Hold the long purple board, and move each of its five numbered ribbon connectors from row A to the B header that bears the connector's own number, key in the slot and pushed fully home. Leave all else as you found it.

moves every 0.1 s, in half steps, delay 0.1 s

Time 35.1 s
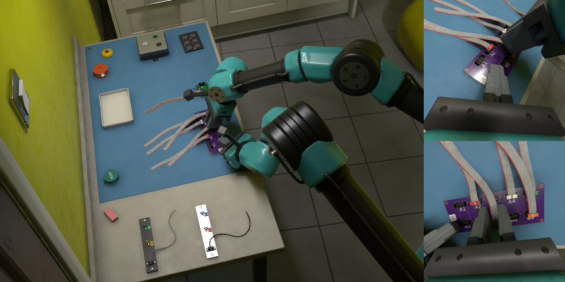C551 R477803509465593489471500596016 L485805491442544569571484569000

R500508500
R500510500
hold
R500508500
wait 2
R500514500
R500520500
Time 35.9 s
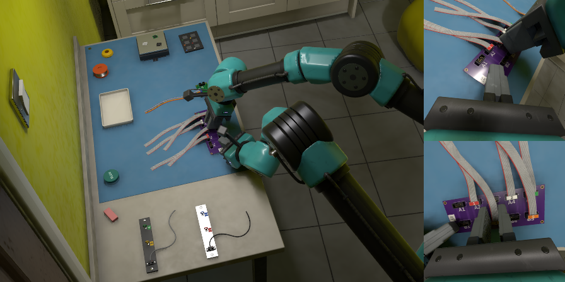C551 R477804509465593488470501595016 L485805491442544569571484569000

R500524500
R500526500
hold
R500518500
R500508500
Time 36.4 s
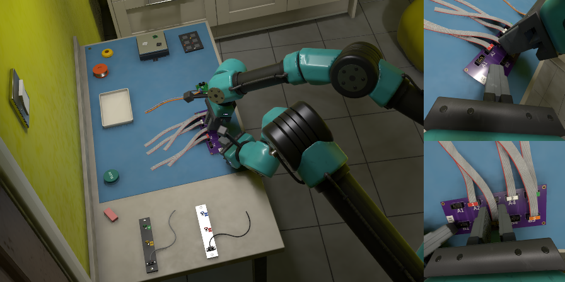C551 R477805509465593489470501596016 L485805491442544569571484569000

R500500500
R500498500
R500496500
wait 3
R500498500500500500510
R500498500500500500506
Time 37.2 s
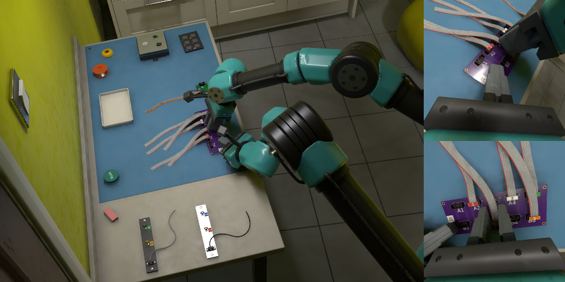C551 R477805509465593489470501595016 L485805491442544569571484569000

R500500500
hold
R500500500 L500508500
R500494500 L500500500
R498486496 L497494501497500501500
R487484479 L489492498493504507500
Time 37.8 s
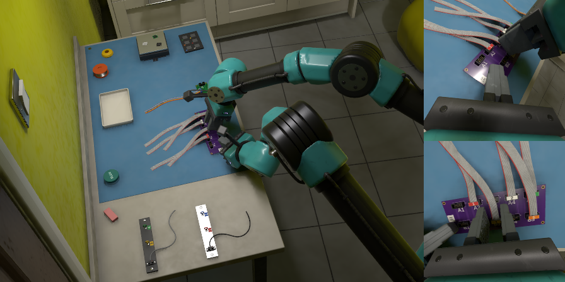C551 R477804509465593489470501595022 L485805491443544569571484569000

R476486464 L482494495487508513500
R470496455 L478500497487510515500
R472506456 L479506505488510514500
R483512472 L487512505
R494512491 L496514502
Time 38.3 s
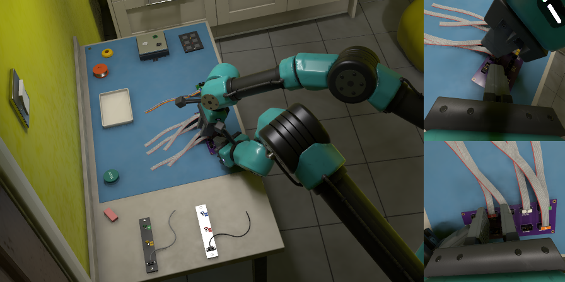C551 R471802500465593489470501595022 L481805491442545568576498565000

R500510500
R500510500 L501510498
hold
L501510498498500499500
hold
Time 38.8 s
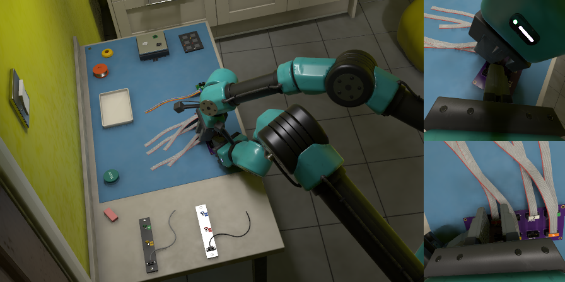C551 R470805499465593489470501595022 L480805491442544569576500565000

hold
R498502499502500501497
L501512498
R500502500 L501516498
R500504500 L501522498
L501530498
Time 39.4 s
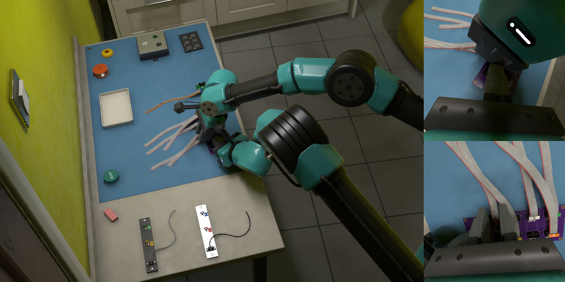C551 R470805499465593489470500595019 L480805491442544569576500564000

L501534498
R499504502499500502481 L502536497
L502536497
hold
R500504500
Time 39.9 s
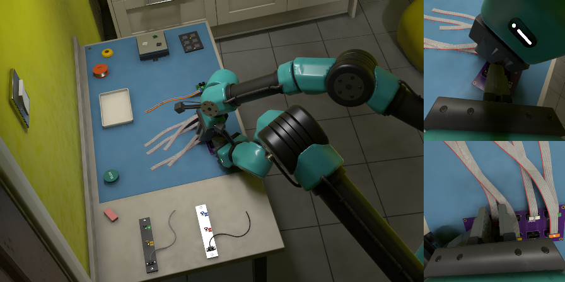C551 R470805499464593489470500596016 L480805492441542569576500565000

R500502500
R500496500
R500494500
R500490500
R500488500
R500486500
R500484500
R500482500
hold
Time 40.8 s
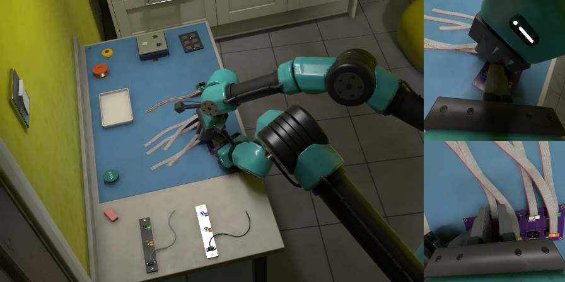C551 R470805499464593489470500595016 L480805492441542569576500565000

R499492502
R499500502
hold
hold
L501514498
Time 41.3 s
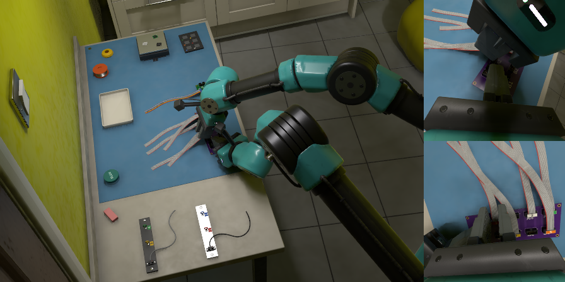C551 R471802499464593489470500596016 L480805492441542569576500565000

R502500501 L498496499495502494500
R517496504 L485492490495508497500
R534494504 L474492478498514499500
R542496495 L475500473500518500500
R542498485499500497500 L480506476500516500500
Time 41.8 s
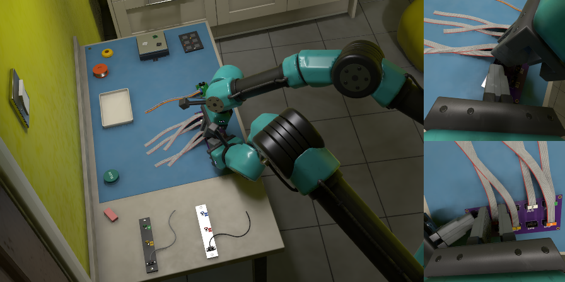C551 R475802499464593489470500596016 L477804488448545572581500559000

R535502478 L487510487
R522506474 L496512495
R510508482 L500510500500502500500
R502508494
R500506500 L503510499
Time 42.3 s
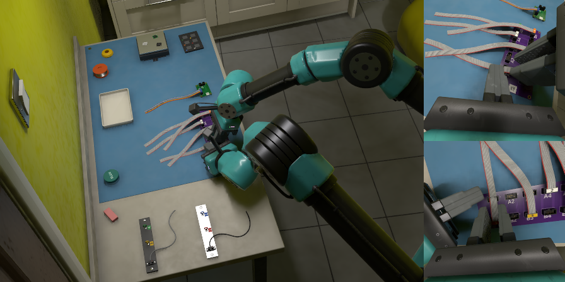C551 R482803494465593489470500596016 L474805486452544576584500554000

L503510499
hold
hold
R500502500
R500504500501502498500
R500506500
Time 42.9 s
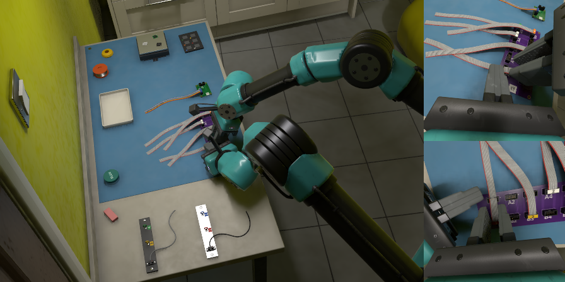C551 R482803494465593489471500596016 L474805486452544576584500554000

R500508500
R500508500
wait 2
R500512500
R500520500
R500522500
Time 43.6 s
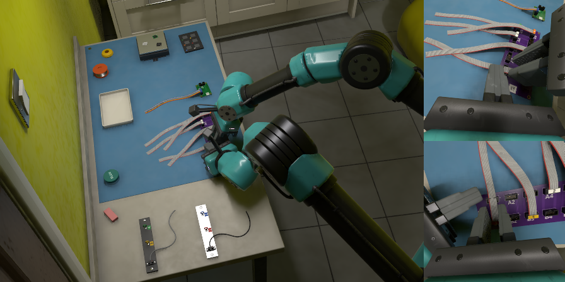C551 R482804494465593490471500596016 L474805486452544576584500554000

R500524500
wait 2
R500508500
R500498500
R500496500
hold
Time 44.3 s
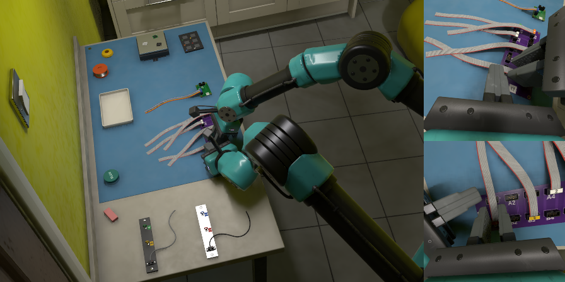C551 R482805494465593489471500596016 L474805486452544576584500554000

hold
R500498500500500500510
R500500500500500500506
R500500500
hold
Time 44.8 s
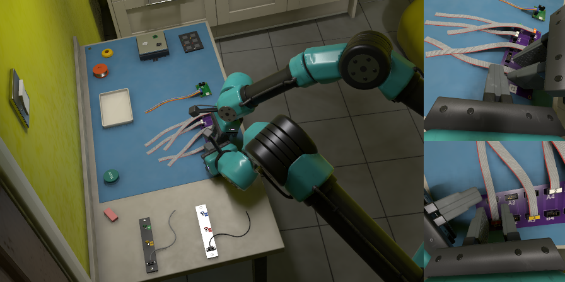C551 R482805494465593489471500596025 L474805486452544576584500554000

R500498500
R500492500 L502502501
R497486505 L501492503498498496500
R490484529 L504486515500492490500
R480488557 L508482527502484482500
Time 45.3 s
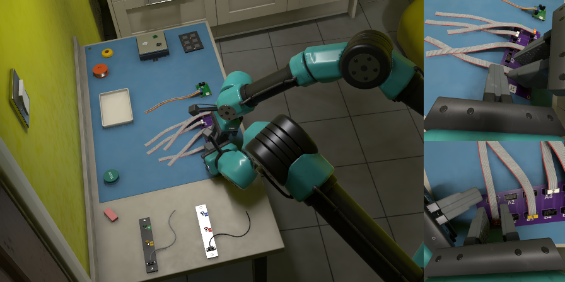C551 R481803494465593490471500596022 L474805486452545575584499554000

R469494571 L511486534501480477500
R460496572 L508488537503478475500
R455502559 L509498540504476473500
R455504542 L510508536502476472500
R460506519 L505516525501480477500
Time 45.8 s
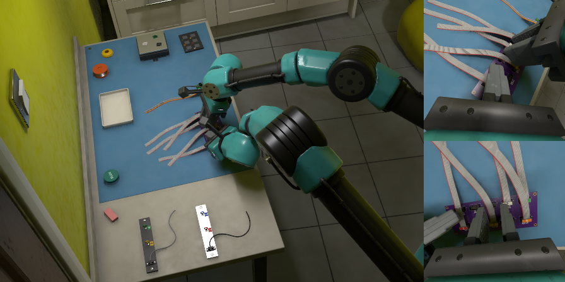C551 R473801511466593489471501596022 L476802495449553567571482568000

R468506507 L501522513502484482500
R481510499 L501522503
R493514500 L500516500499498497500
R500510500 L500512500
R500510500
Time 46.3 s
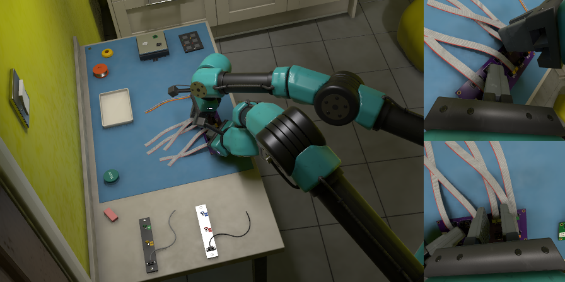C551 R466803514465593489471500596022 L477806498448559562559472576000

hold
R500504500
hold
hold
R499500502500500500497
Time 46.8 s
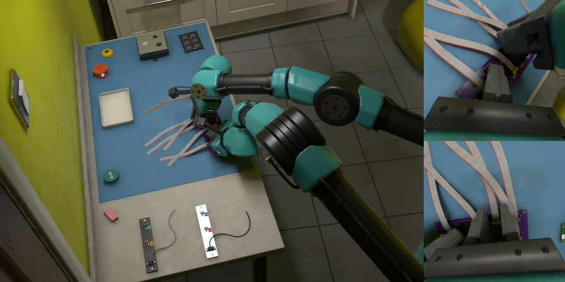C551 R466805514465593489471500596022 L477806498448559562559472576000

R499502502
R500504500 L500516500
R500504500 L500520500
R500504500 L500524500
R500504500 L500528500
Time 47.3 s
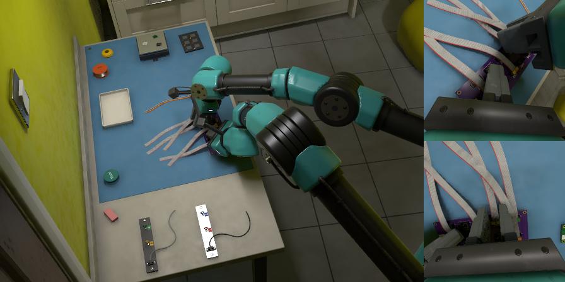C551 R466805514465593489471500596019 L477806498448559562559472576000

L500530500
R500504500500500500481
hold
hold
hold
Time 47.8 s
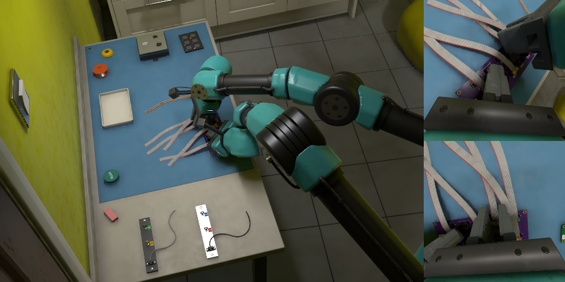C551 R466805514465593490471500596016 L477806498448558562559472576000

hold
R500500500
R500496500
R500492500
R500490500
R500488500
R500486500
R499482502
R499482502
hold
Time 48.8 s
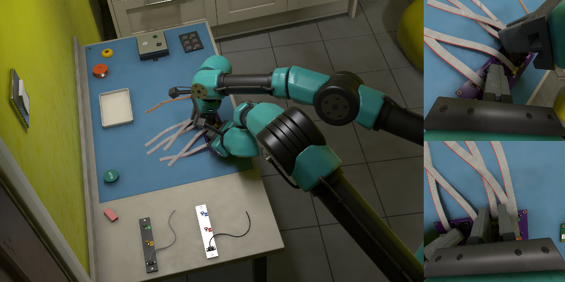C551 R466805514465593489471500596016 L477806498448558562559472576000

hold
R500502500
hold
L500526500
L500512500
R501500498 L501494498
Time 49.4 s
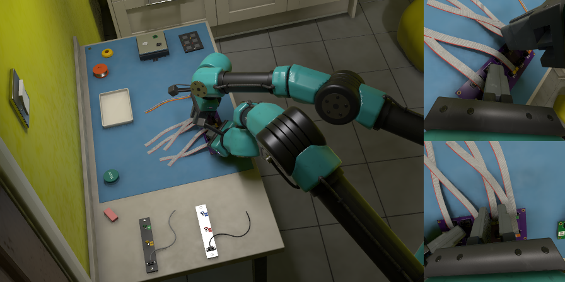C551 R466803514465593490471500596016 L477806498448558562559472576000

R513496487 L505480489
R527492475 L509474477
R542492463 L515484467
R550498455 L520500460
R549500456 L517512468
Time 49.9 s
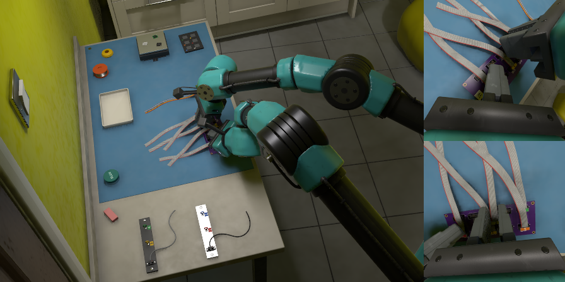C551 R471802509465593490471500596016 L479802494449560562559473576000

R539506464498500499500 L511524481
R520508482 L505524493
R506508495 L502518497
R500506500 L500510500
hold
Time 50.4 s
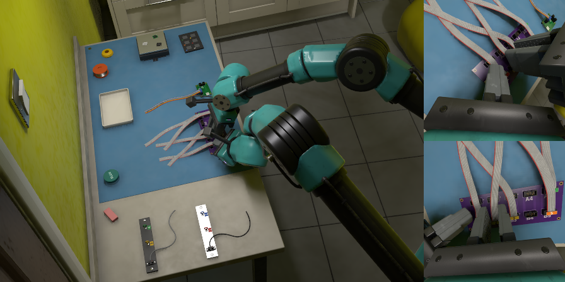C551 R479803501465593489471501596016 L482806489448559562559473576000

hold
R500502500
R500504500
R499508502
R499510502
hold
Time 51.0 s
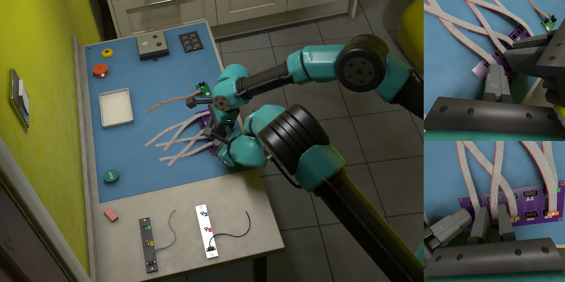C551 R479804502465593489471501596016 L482806489448559562559473576000

hold
R500514500
R500520500
R500526500
R500526500
hold
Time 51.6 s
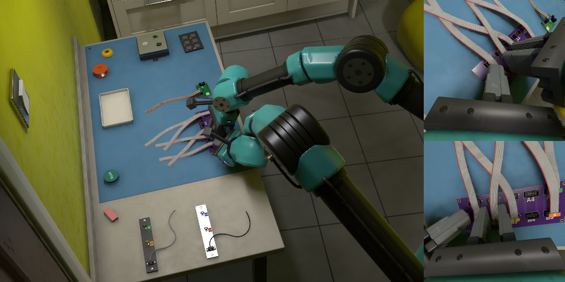C551 R479805502465593489471501596016 L482806489448559562559473576000

hold
R500508500
R500500500
R500498500
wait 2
R500496500500500500510
R500496500500500500506
R500498500
hold
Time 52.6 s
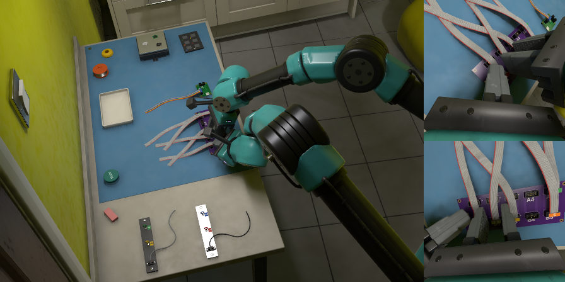C551 R479805502465593489472500596022 L482806489448559562559473576000

R500496500 L500504500
R500488500 L500496500
R493484507501500503500 L498484506
R483486522499500504500 L493472514
R472490537497500508500 L485476526
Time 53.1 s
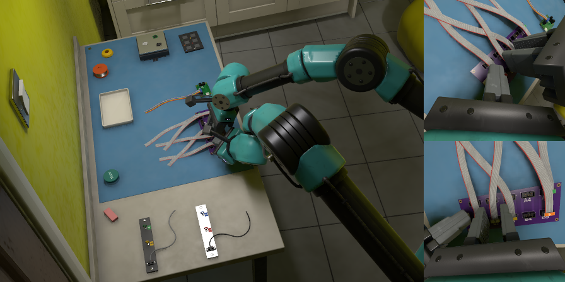C551 R478802503464593489471500596022 L481803490449560562559473576000

R462494549496500509500 L480494537
R456498554498500511500 L482512536
R456502554498500511500 L488522525
R461502551498500511500 L493522514
R467506545496500509500 L497522508
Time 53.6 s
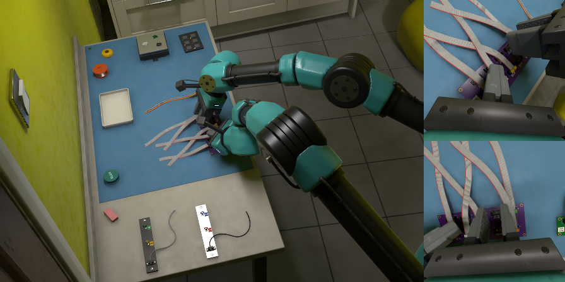C551 R468801516456589487471500596022 L477805498449560561559473576000

R478506529 L501512503
R490512510501500503500 L502510501
R496512502
R499510502
R500508500
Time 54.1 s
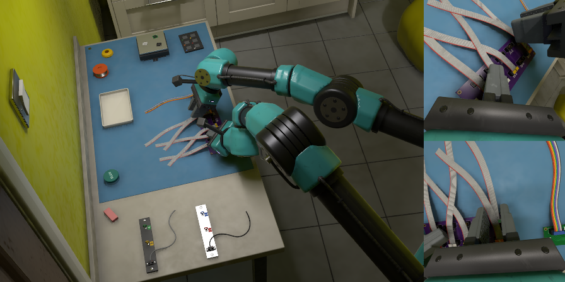C551 R464804521453587486471500596022 L477806498448559562559473576000

hold
hold
hold
R498502499499502502497
R498504499 L502510501
R500504500 L502516501
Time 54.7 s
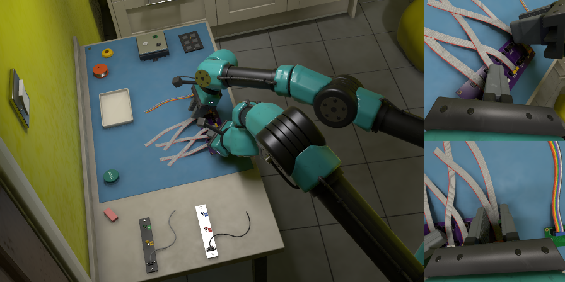C551 R464804521453587486472500596019 L477806498448559562559473576000

R499504502 L502522501
R499504502 L502528501499502497500
R500506500 L502534501
R500506500498500499481 L502536501
hold
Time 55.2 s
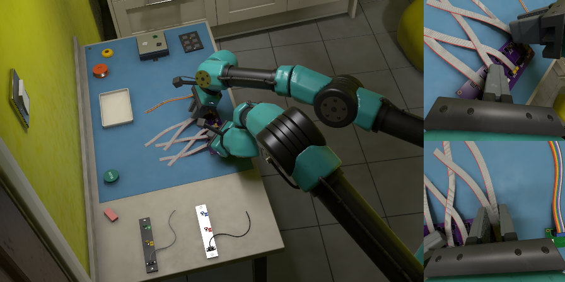C551 R464805521452587486472500596019 L477806498449559563560472575000

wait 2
R500504500
R500502500
R500498500
R500494500
R500492500
R500490500
R500486500
R500484500
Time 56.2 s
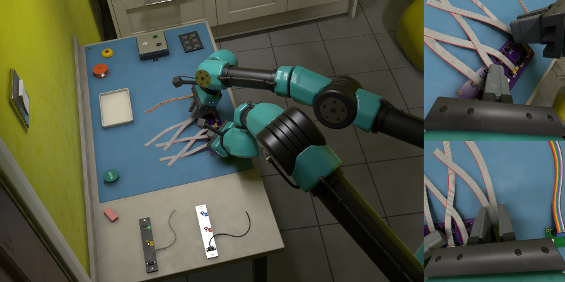C551 R464805521453587486472501596016 L477806498448558563560472575000

R500482500
hold
hold
hold
hold
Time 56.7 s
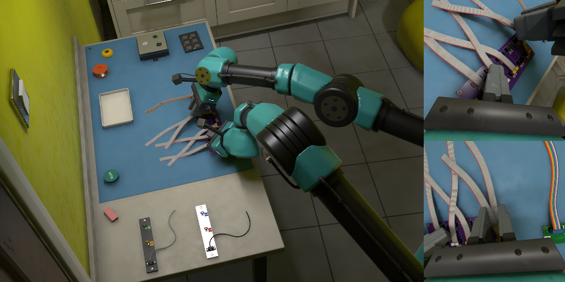C551 R464802521453587485472501596016 L477806498448558563560472575000

hold
hold
R499502502
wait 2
R499502502
hold
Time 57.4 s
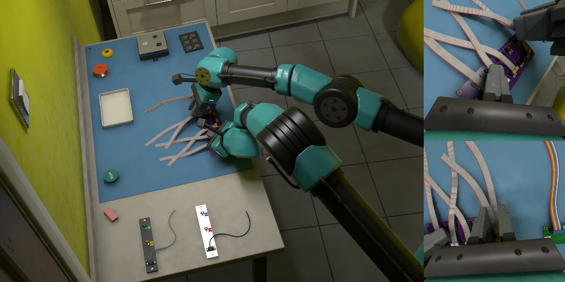C551 R464802521453587485472501596016 L477806498448558563560472575000

hold
hold
R508500491 L502522501
R518500481 L502512501
R532496478 L502510501
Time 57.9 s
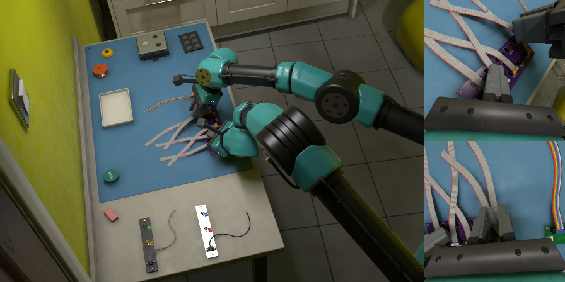C551 R465802520453587485472501596016 L477806498449559563560472575000

R542500481501498498500
R544498489
R537502496
R523504499
R507504500
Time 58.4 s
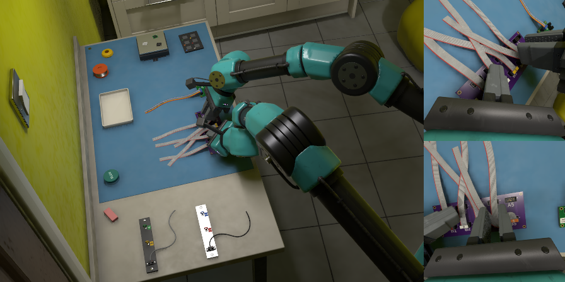C551 R475802517453587486471500596016 L477806498449559562560472575000

hold
R500502500
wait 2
R502502501
R502504501500502500500
R502508501
R502510501
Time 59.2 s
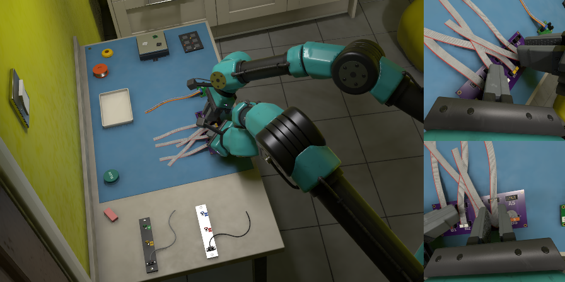C551 R475803516453587486472500596016 L477806498449559562560472575000

R502510501
hold
hold
R502514501
R502520501
R502524501
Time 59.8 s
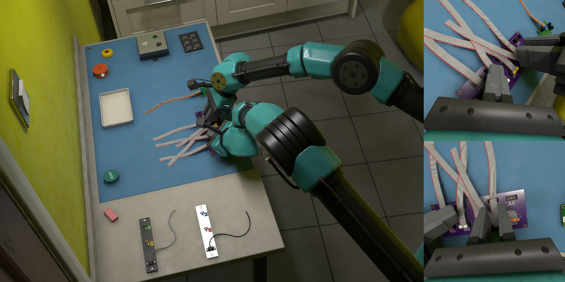C551 R475804516452587486472500596016 L477806498449559562560472575000

R502526501
hold
hold
R500510500
R500500500
hold
R502498501
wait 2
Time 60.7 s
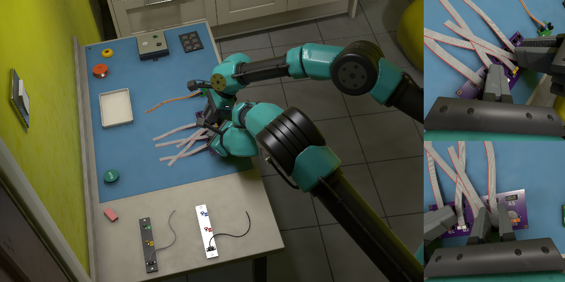C551 R475805517453587486472500596016 L477806498449559562560472575000

R500498500500500500510
R500498500500500500506
hold
hold
R500496500 L502508501
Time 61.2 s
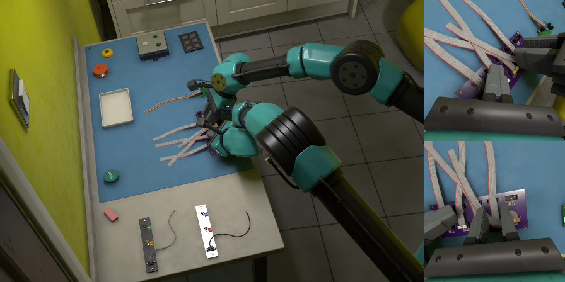C551 R475804517453587486472500596022 L477806499449559562560472575000

R500486500 L500506500500500500500
R502476501 L500500500
R502470501 L500490500
R507464505500500500520 L502476494
R515456510 L505464482
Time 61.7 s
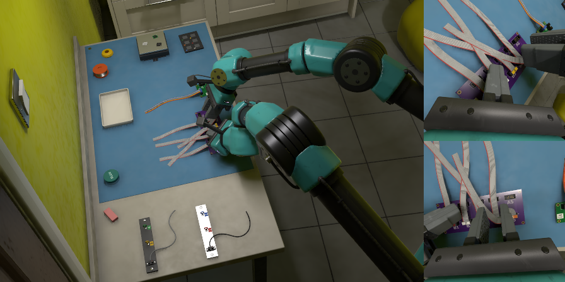C551 R476799517453587486472500596023 L477804498449559562559472575000

R526454518 L510458468500500500524
R535458524 L513452453
R538466526 L516452448
R536474525 L516458448
R526486515 L510474464
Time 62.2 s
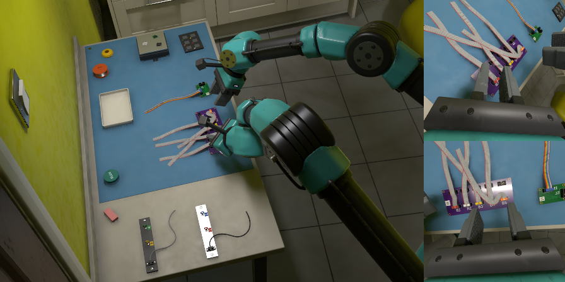C551 R484788522452587486472500596042 L480792488449559562560472575024

L504488481
hold
hold
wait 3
R500498500
hold
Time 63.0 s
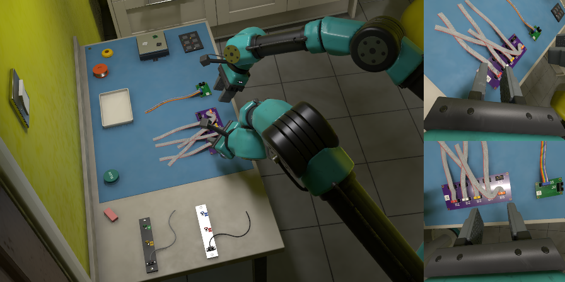C551 R486787524453587486472500596042 L481790484449559562559472575024

hold
hold
hold
hold
hold
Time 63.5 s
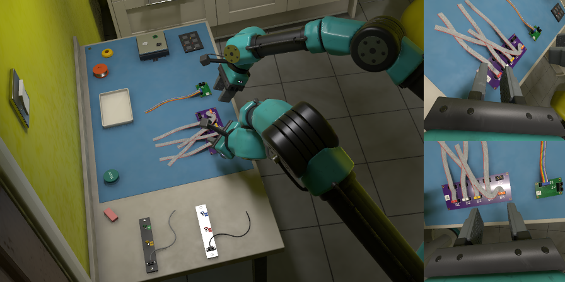C551 R486787524453587486472500596042 L481790484449559562559472575024

hold
hold
hold
hold
hold
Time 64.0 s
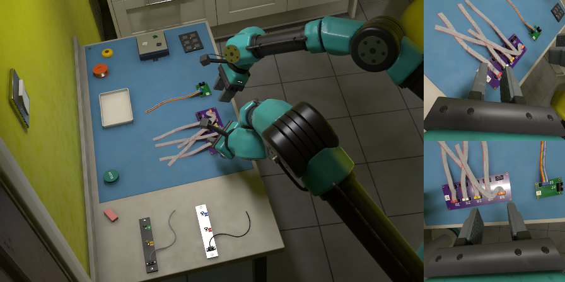C551 R486787524453587486472500596042 L481790484449559562559472575024

done
